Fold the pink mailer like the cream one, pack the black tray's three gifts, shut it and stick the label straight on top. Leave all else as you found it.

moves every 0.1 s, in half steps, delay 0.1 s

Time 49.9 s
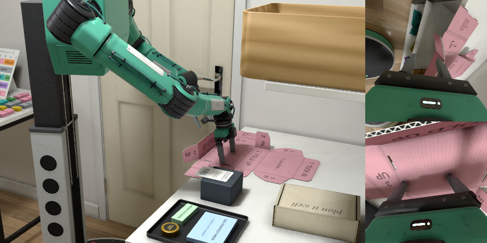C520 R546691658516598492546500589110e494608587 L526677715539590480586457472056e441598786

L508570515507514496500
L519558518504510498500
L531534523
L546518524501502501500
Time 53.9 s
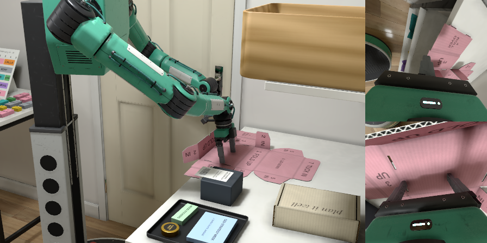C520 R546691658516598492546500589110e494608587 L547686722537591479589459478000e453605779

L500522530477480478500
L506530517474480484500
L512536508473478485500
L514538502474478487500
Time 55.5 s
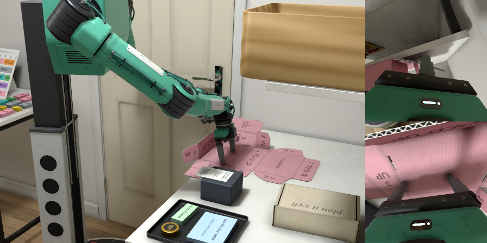C520 R546691659516598492546500589110e494608587 L556683726568564465566466566000e436617771

L500442489479476519500
L494444480481476520500
L491446472484476523500
L487452461487476526500
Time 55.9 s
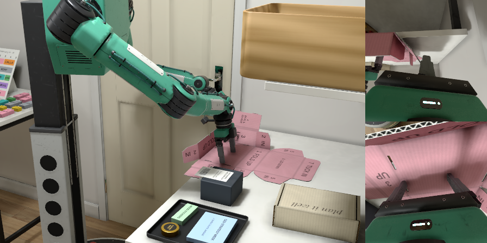C520 R546691659516598492546500589110e494608587 L555670723564570467554489583000e432621767

L484456450497482527500
L481460441505492527500
L477472443508498521500
L472484454506498514500
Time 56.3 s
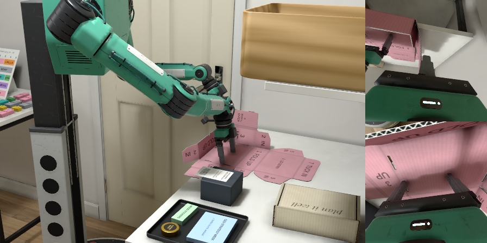C520 R546691659516598492546500589110e494608587 L551660712553580473546500589000e437625762

L465494484505500510500
L464500513506502511500e486492512
L464504524508500512500
L467506524505500513500
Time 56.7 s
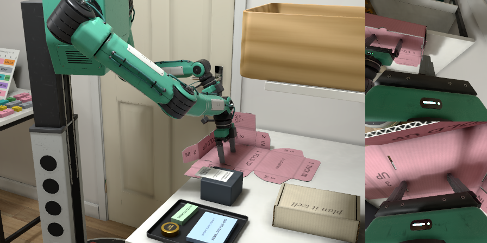C520 R546691659515598492546500589110e494608587 L544659710547585476546500589000e436624762

L481504515
hold
L501500501501500501500
L503500500
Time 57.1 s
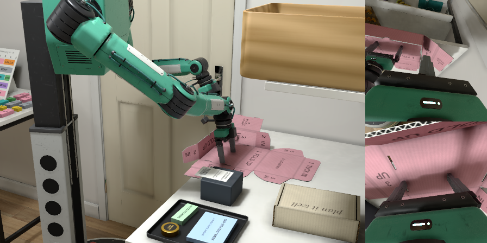C520 R546691659516598492546500589110e494608587 L540660713542588478546500589000e434622765

hold
hold
hold
R496516493 L510508471504500507540
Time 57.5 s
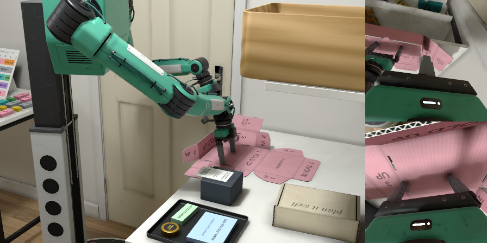C520 R546691659515598492546500589110e494608587 L540660713542588479546500589000e434622765

R494496489500500500470e505498480 L521516440508500515540
R495484482e507492471 L527520421511500518540
R498474473 L524520416511500518540
R499478460503500500500 L523526417509500517540
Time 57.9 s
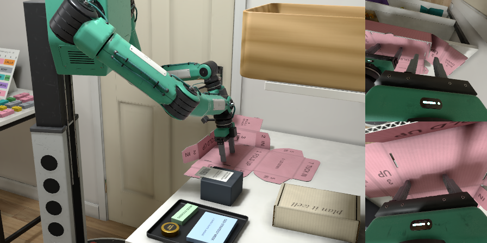C520 R546689656515599492546500589080e496607581 L546665698530594485546500589060e450629753

R502486448504500498500 L524534424508500515540
R506492435 L527540430508500515530
R507494425503500500500 L526546437508500512500
R510498425504500501500e496492434 L521556454506500508500
